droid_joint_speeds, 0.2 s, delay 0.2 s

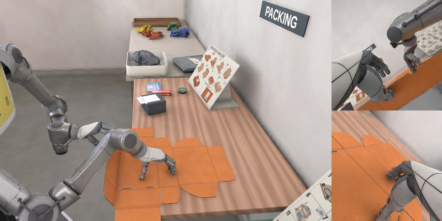R joints 32 12 -36 96 8 -79 33, 669 -51 16, 4 0 -100, 97 24 4, 104, tips 9 -10 133, 25 112 135, 6 114 135, -11 113 131. L joints 11 32 -67 119 -65 -69 86, 488 69 81, 77 -6 -63, -63 5 -77, 43, tips 14 -22 134, 25 -80 135, 6 -81 135, -11 -81 131. Torso joints 717. Base. Camera 635 -819 756, 8 86 -51, 100 -8 1

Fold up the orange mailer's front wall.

[0.00, 0.00, 0.00, -0.01, 0.00, 0.01, 0.00, 0.11, 0.000, 0.001, -0.005, 0.000, 0.000, 0.000, 0.000, 0.000, 0.000, 0.000, 0.000, 0.000, 0.26, -0.04, 0.09, -0.14, 0.52, -0.05, -0.14, 0.91, 0.000, 0.026, 0.010, 0.002, -0.005, 0.000, 0.000, 0.015, 0.001, 0.000, 0.000, 0.000, 0.003, 0.000, 0.000, 0.00]
